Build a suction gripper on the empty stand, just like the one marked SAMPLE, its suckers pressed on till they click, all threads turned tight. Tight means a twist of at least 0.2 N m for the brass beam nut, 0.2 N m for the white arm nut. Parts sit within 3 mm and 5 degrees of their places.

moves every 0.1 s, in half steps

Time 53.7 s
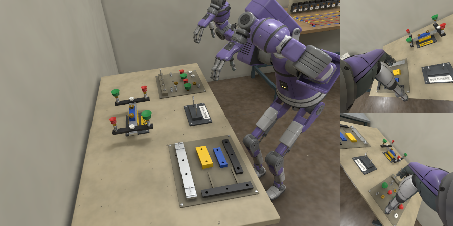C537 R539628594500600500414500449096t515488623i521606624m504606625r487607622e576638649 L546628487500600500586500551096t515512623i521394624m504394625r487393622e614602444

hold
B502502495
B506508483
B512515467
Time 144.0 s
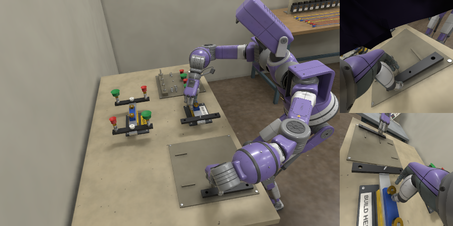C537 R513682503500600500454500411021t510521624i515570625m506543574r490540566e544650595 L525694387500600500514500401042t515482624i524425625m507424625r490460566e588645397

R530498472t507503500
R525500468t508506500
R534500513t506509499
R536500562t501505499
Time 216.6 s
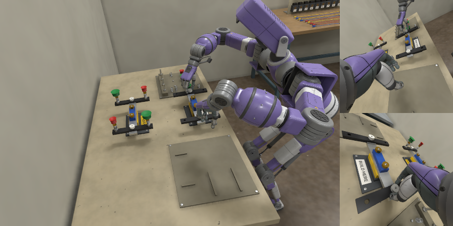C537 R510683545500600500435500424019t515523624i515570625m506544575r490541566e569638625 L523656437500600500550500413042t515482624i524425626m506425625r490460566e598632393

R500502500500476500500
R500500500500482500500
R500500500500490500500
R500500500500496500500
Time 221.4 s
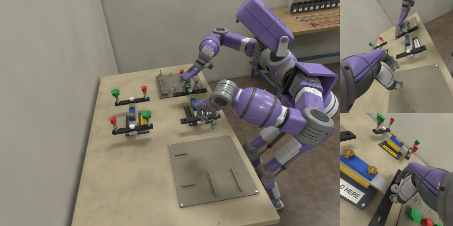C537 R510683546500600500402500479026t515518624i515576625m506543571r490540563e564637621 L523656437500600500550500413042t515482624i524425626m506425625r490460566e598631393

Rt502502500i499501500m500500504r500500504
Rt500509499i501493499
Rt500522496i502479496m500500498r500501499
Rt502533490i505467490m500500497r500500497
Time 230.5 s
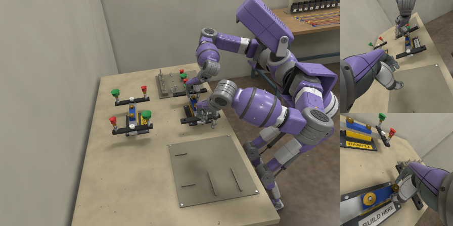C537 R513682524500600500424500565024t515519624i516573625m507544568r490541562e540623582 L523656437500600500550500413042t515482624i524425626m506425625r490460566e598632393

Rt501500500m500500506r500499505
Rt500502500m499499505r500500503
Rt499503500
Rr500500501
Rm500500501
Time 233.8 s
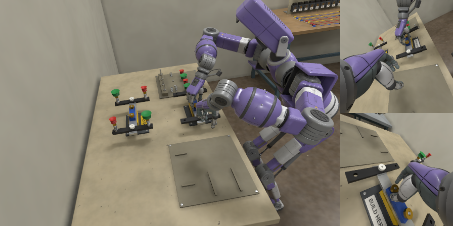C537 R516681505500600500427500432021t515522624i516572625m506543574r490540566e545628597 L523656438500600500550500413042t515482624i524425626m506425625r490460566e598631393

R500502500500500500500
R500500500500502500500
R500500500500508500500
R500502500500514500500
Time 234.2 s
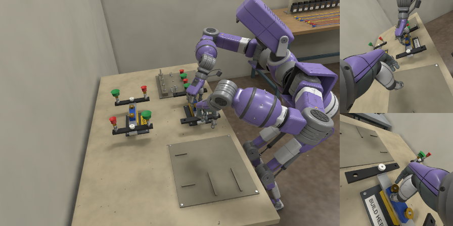C537 R516682505500600500425500434021t515522624i516572625m506543574r490540566e545628596 L523656437500600500550500413042t515482624i524425626m506425625r490460566e598631393

R500502500500516500500
R500502500500516500500
R500502500
hold
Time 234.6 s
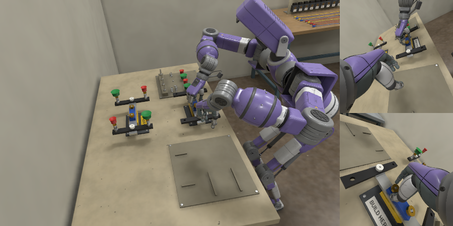C537 R516682505500600500419500442021t515522624i516572625m506543574r490540566e545628595 L523656437500600500550500413042t515482624i524425626m506425625r490460566e598631393

hold
Rt500503500i499497500
Rt500505500i499495500
hold
Rt500505500i500494500
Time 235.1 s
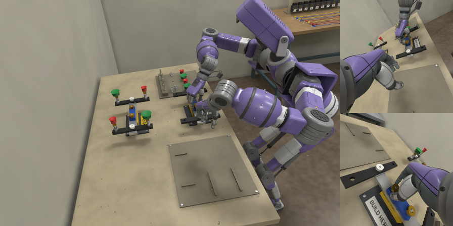C537 R516682505500600500419500442015t515526624i515569626m506543574r490540566e545628595 L523656437500600500550500413042t515482624i524425626m506425625r490460566e598631393

Rt500504500i500494500
Rt500501500i500494500
Rt500501500i500498500
Rt502516496i503484495m500500499r500500499
Rt503531488i505471487m500500497r500500497
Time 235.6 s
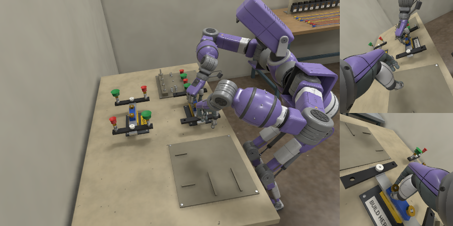C537 R515682505500600500419500442012t515527625i515565626m506543574r490540566e545628595 L523656437500600500550500413042t515482624i524425626m506425625r490460566e598631393

Rt505540481i508462479
R502500501500502500500t504535484i506465482m500500497r500500497
R503500497500516500500t505537483i506461479m500500497r500500497
R501500496500528500500t505536483m500500497
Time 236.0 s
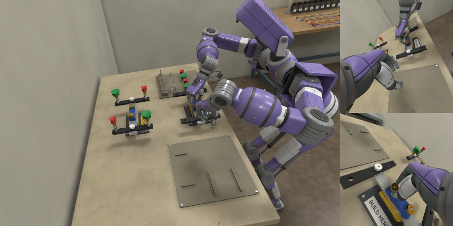C537 R515682506500600500416500446008t514531624i515564626m506543570r490540562e544628595 L523656438500600499550500413042t515482624i524425626m506425625r490460566e598631393

R501500496500534500500i508463480m500500497r500500497e490488472
R501500496500536500500t508536482m500500497r500500497
R501500496501538498500
R504498495501536498500i507465481m500500497r500501498
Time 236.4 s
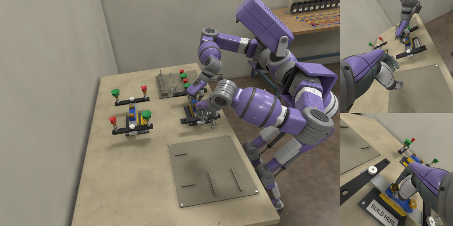C537 R515682506500600500404500471006t509531623i515562625m506543567r490540558e542626589 L523656438500600499550500413042t515482624i524425626m506425625r490460566e598632393

R504498495500522500500
Rt514535483m500501497r500501498
hold
hold
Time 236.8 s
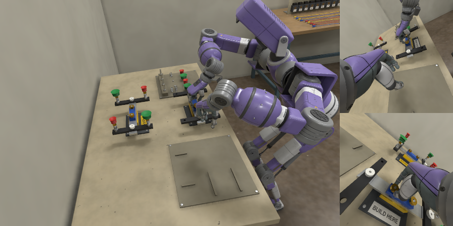C537 R515682506500600500402500480006t508532623i516562625m506544563r490541556e542626587 L523656438500600499550500413042t515482624i524425626m506425625r490460566e598632393

R504498495500510500500t516535483m500501499r499502499
R504498495500518500500
hold
R502498494501504498500t518535483
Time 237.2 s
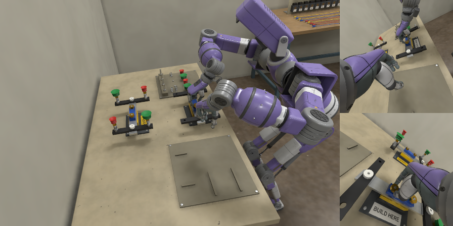C537 R515682506500600500401500488006t508532623i517562625m506545563r489543555e541625585 L523656438500600499550500413042t515482624i524425626m506425625r490460566e598632393

hold
hold
R504498495500516500500t519536482i506466482e496492480
R504498495500530500500
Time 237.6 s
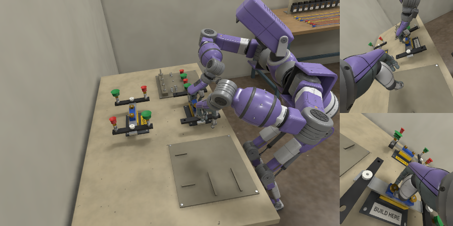C537 R515682506500600500400500496007t508532623i516562625m506545563r489543555e541625583 L523656438500600499550500413042t515482624i524425626m506425625r490460566e598631393

R504498493500522500500
R502500492500508500500t520536481i507467482
hold
hold
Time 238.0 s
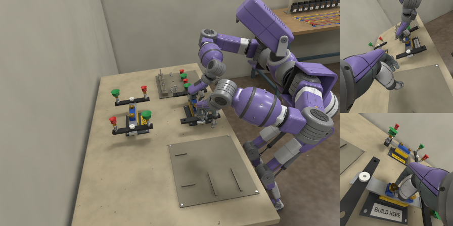C537 R515682507500600501400500503005t512533623i516560624m506545562r489543555e540624581 L523656438500600499550500413042t515482624i524425626m506425625r490460566e598631393

R499500496500500500500t509534483i507467482
hold
hold
R507498484t509519491i506471484
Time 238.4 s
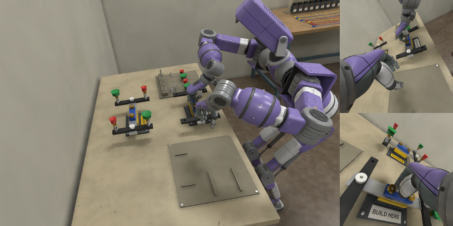C537 R513682508500600501400499504000t511552615i517553622m506545562r489543555e540625581 L522656438500600499550500413042t515482624i524425626m506425625r490460566e598631393

Rt507515493
hold
Rt508515491i507470482
hold
Rt508513492i507471484
Rt506499499i504485493m500500502r501499503
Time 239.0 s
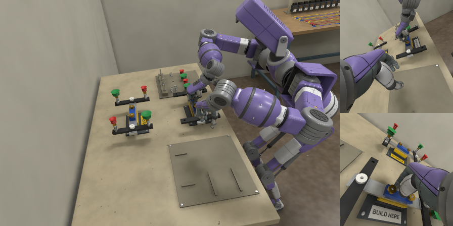C537 R514682508499600501400499504000t509554615i517553623m506545562r489543555e540624581 L522656438500600499550500413042t515482624i524425626m506425625r490460566e598631393

Rt503478505i501508502m500498507r500499506
Rt501467507i500520504m500497509r501497509
Rt501463509i491522503m500499509
Rt502459510i495516501r500499505
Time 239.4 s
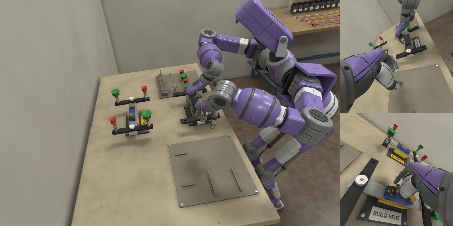C537 R513682507499600501400499504000t512551613i518573627m506543572r490540564e540624581 L522656438500600499550500413042t515482624i524425626m506425625r490460566e598631393

Rt504455510i497504499m500501503r500500502
Rt506451510i498499499
Rt508450510i499498500m500500501
Rt509447509i499498500
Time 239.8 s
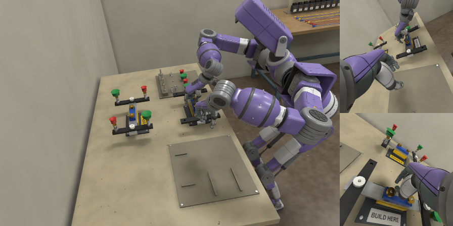C537 R511681508498600501400498504000t513545615i516574626m506544574r490540566e540624581 L522656438500600499550500413042t515482624i524425626m506425625r490460566e598631393

Rt510445507
Rt512443506i499498499
Rt513442505
Rt512442504
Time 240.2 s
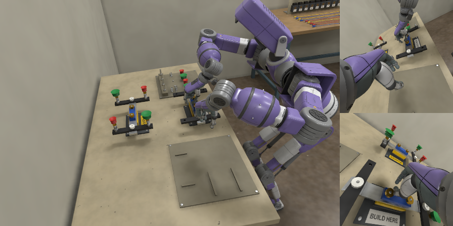C537 R511681508498600501400498505000t514544619i515571626m506543574r490540566e540624582 L522656438500600499550499413042t515482624i524425626m506425625r490460566e598631393

Rt511443503
R535508484499494496500t510444502
R538494481499486496500t509443502
R539482477497478495500t509443502
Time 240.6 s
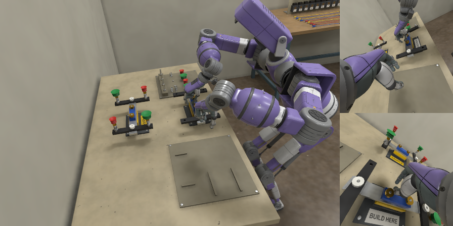C537 R511680508498600501400498500000t513544620i515571626m506543574r490540566e540624582 L521657438500600499550499413042t515482624i524425626m506425625r490460566e598632393

R542474476497468495500t509443502
R542478480499462496500t510447501
R515492494501464498500t501505500
R503498497499464497500t494527502
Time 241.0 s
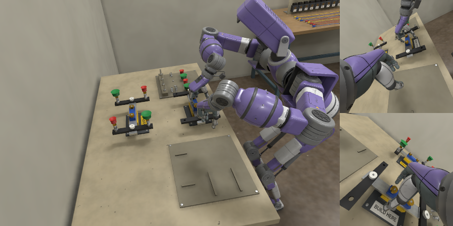C537 R517676504501600500404501473045t520497625i515571626m506544574r490540566e542623586 L523656437500600500550500413042t515482624i524425626m506425625r490460566e598631393

R505500497498464499500t495529501e510504528
R510500495498462499500t496518499
R508502494499462497500
R506506496499464497500
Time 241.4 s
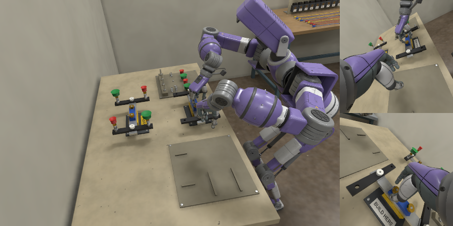C537 R519677503502600500415501448021t515521624i515571626m506544574r490540566e544625592 L523656437500600500550500413042t515482624i524425626m506425625r490460566e598631393

R505510497498464499500
R507518498498468499500
R507528498498476499500
R505530497500486500500
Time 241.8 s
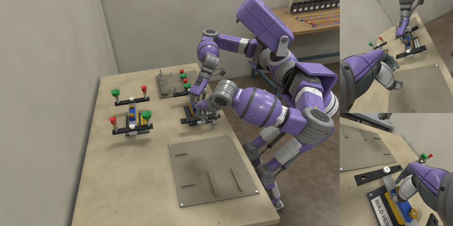C537 R520681503502600499427501431021t515522624i515571626m506544574r490540566e545629595 L523656437500600500550500413042t515482624i524425626m506425625r490460566e598631393

R503520499
hold
hold
R495498503500494500500
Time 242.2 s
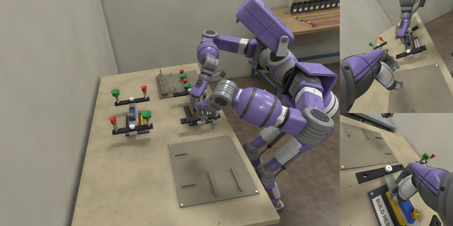C537 R520683503502600500429501430021t515522624i515571626m506544574r490540566e544631595 L523656437500600500550500413042t515482624i524425626m506425625r490460566e598631393

R487498506500486500500e508494509
R482498509500480500500
R480496510499476502500
R482498509499478502500
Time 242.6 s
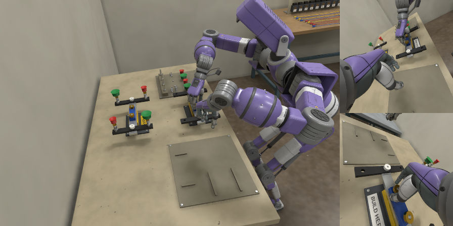C537 R517682505501600500440500420021t515522624i515571626m506544574r490540566e546631598 L523656437500600500550500413042t515482624i524425626m506425625r490460566e598631393

R489498507499484502500
R494498504
R497500501500498500500
hold
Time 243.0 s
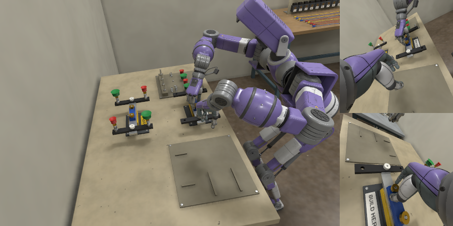C537 R515682505501600500445500417021t515521624i515571626m506544574r490540566e546631599 L523656437500600500550500413042t515482624i524425626m506425625r490460566e598631393

R500500500t500502500i500497500
Rt500504500i500495500
Rt500504500i500495500
Rt500505500i500494500
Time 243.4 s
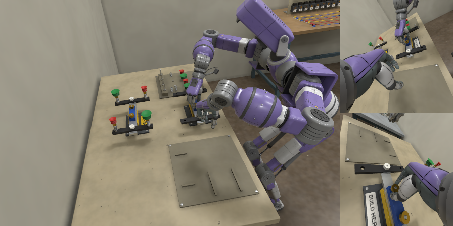C537 R515682505501600500445500417016t515525624i515567626m506544574r490540566e546631599 L523656437500600500550500413042t515482624i524425626m506425625r490460566e598631393

Rt499505500i500494500
Ri500494500
Rt500501500i500497500
Rt502515496i503484495m500500498r500500499
Rt503530489i505470487m500500497r500500497
Rt505539482i508461479m500500497
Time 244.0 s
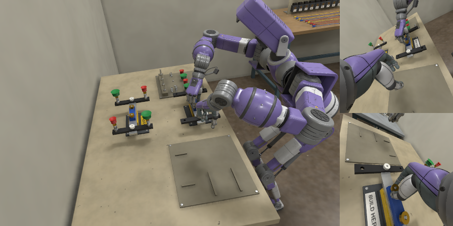C537 R515682505500600500445500417010t516528624i516563626m506544573r490541565e546631599 L523656437500600500550500413042t515482624i524425626m506425625r490460566e598631393

R502500501500502500500t504538482m500500497r500500497
R502500501500514500500t504539481i506461478m500500497r500500497
R500500500500528500500m500500497
R500500500500536500500t504538482m500500497r500500497
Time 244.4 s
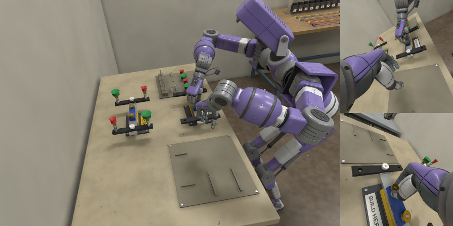C537 R515682505500600499436500423009t515530624i515563626m507544569r490541561e546631598 L523656437500600500550500413042t515482624i524425626m506425625r490460566e598631393

R500500500502538501500
R500500500503536499500m500500497r500501497e492484479
R499500502501534498500
R499500502500522500500t511539481i507462479m500500497r500501498
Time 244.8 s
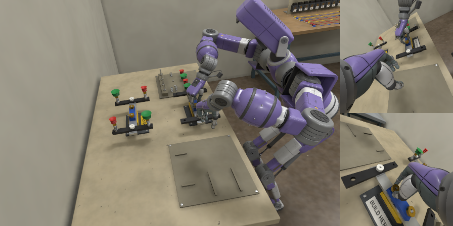C537 R516682505501600499418500443008t510530624i516562625m507544566r490541558e544629595 L523656437500600500550500413042t515482624i524425626m506425625r490460566e598632393

hold
R499500504502502501500t514538482m500501498r500501499
hold
hold
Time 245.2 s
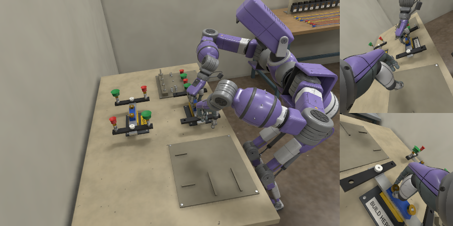C537 R516682505500600499416500446008t510530624i517562625m507545563r490542556e544629594 L523656437500600500550500413042t515482624i524425626m506425625r490460566e598632393

R499500502501510498500
R499500502501518498500t514539481r500501499
R499500502500514500500
hold
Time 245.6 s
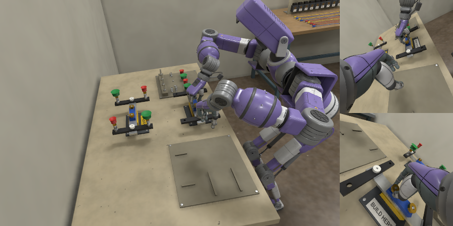C537 R515682505501600499412500453008t510530624i517562625m507545563r490543556e544628593 L523656437500600500550500413042t515482624i524425626m506425625r490460566e598632393

hold
R500500500503514499500t516539481i507463480m500500499
R500500500503524499500
R500500500500520500500
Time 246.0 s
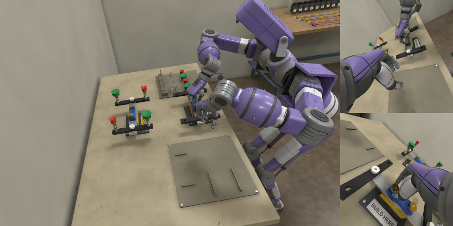C537 R515682505501600500408501461009t510530624i516562625m507545563r490543555e543628591 L523656437500600500550500413042t515482624i524425626m506425625r490460566e598632393

Rt517540480
hold
hold
R502500501502516501500t517540480i508464481
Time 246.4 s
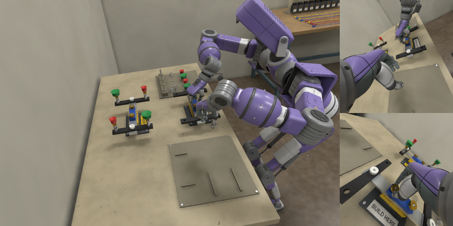C537 R515682505500600499407500464009t511529624i516562625m507545562r490543555e543628590 L523656438500600500550500413042t515482624i524425626m506425625r490460566e598632393

R502500501502528501500
R500500500500520500500
hold
hold
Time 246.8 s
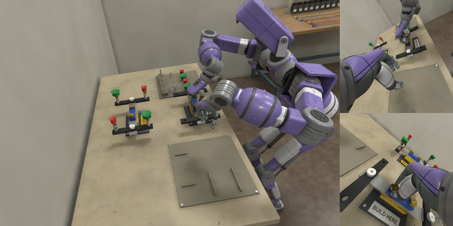C537 R515682505500600500403500476009t515529624i515562625m507545562r490543555e542627588 L523656438500600500550500413042t515482624i524425626m506425625r490460566e598632393

hold
R503500499501508498500
R502500501501512498500
Re499488489
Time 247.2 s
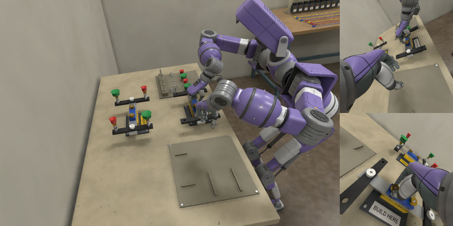C537 R515682505501600500402501480009t515529624i515562625m507545562r490543555e541627587 L523656437500600500550500413042t515482624i524425626m506425625r490460566e598632393

hold
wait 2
Rt510531488i505472488
Rt504511497i501490497
Rt500499500i499500500
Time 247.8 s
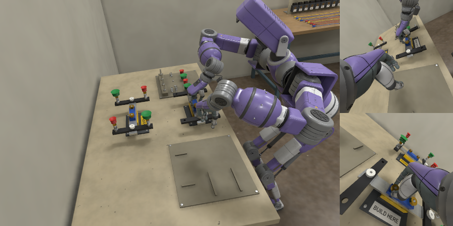C537 R515682505501600500402501480010t515529624i516563626m507545562r490543555e541626586 L523656438500600500550500413042t515482624i524425626m506425625r490460566e598631393

Ri499501500
Rt501498500i500501500
Rt501498500i500501500
R500500500t501494499i500504499m500500502r500499502
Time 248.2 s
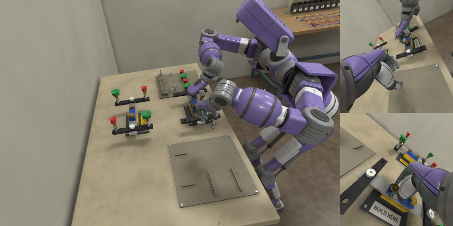C537 R516682505501600500402501481014t515526624i515566626m507545562r490543555e541626586 L523656437500600500550500413042t515482624i524425626m506425625r490460566e598631393

Rt501493500i500508499m500499506r500499505
Rt500495500i500508499m500498507r500499505
Rt500499500i500504500m500499508r500499505
Ri500500501m500500506r500499505
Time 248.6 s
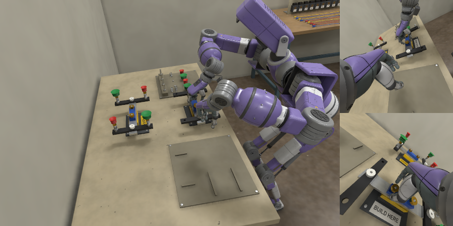C537 R516682505501600500402501481022t515521624i515573625m507543571r490542561e541626586 L523656437500600500550500413042t515482624i524425626m506425625r490460566e598631393

Rr500499504
Rm500500502r500499504
Rr500499502
hold
R500498500
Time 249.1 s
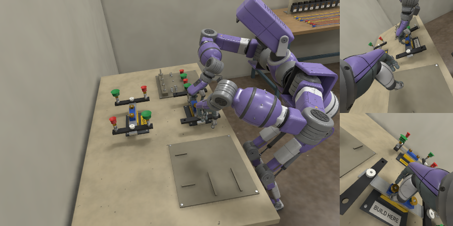C537 R516682505501600500402501481021t515521624i515572626m507543574r490540566e541626586 L523656437500600500550500413042t515482624i524425626m506425625r490460566e598631393

R500480500
R496460505t500502500i500495499m500500501
R482462530499500502500t500504500i500493499
R465474556499498502500
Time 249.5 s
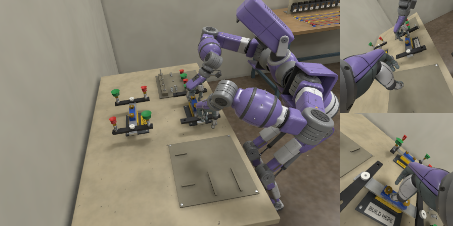C537 R513675509500600500402500481016t516524624i515567625m507543574r490540566e543624589 L523656437500600500550500413042t515482624i524425626m506425625r490460566e598631393

R449490578499496502500t500503500i500496500
R442502588499496502500t500503500
R441508590499496502500e540516572
R444506589499496504500t499500500i500501500
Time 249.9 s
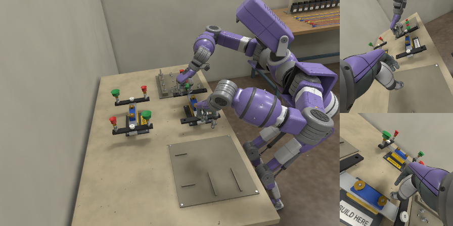C537 R501675528499600499403499477012t516527624i515565625m507543574r490540566e550627604 L523656438500600500550500413042t515482624i524425626m506425625r490460566e598631393

R442506593501496504500t500506499i501493498m499501499r500500499
R442508593501496503500t500501500i499500500m499501500r500500501
R441506590499496502500t500504499i500495499r499500500
R441506590499496504500t501512497i502489497m500500497r500500498e531510533
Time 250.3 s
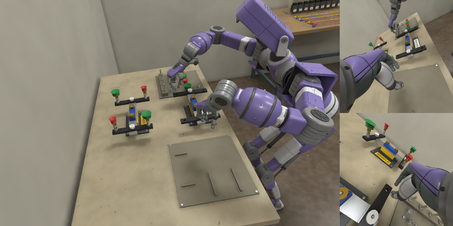C537 R488677548497600499403497474008t515530623i515562625m506544574r490540566e558632615 L523656438500600500550500413042t515482624i524425626m506425625r490460566e598631393

R444506589499496504500t500501500i500499500m501500500r500500499
R443506591499496504500t500506499i500495499m500500499r500500498
R444508589499496504500t499493502i498509502m500500502r500500502
R445510583501496503500
